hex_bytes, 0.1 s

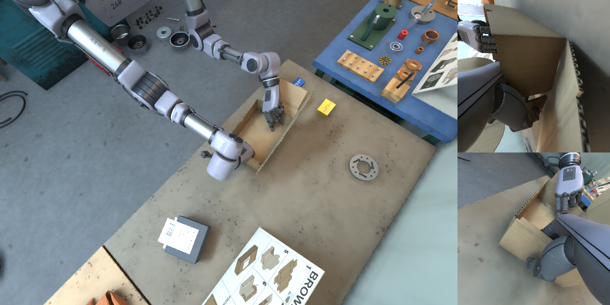R 0 777 275, 1 100 0, 56 -1 83, 3, tips 17 43 121, 22 61 124, 5 61 124, -12 60 121, -31 60 109. L 181 775 442, 67 65 -37, 56 -10 83, 25, tips 13 -41 120, 26 -107 124, 5 -55 106, -12 -43 54, -28 -40 51. Base. Camera 802, -5 93 35, 100 5 0

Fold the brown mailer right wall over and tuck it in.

8027FE809800800800FFF800800800800800800800800800800800800800800800800800800800800800E71800800800800800800800800800800800800800800800800800800
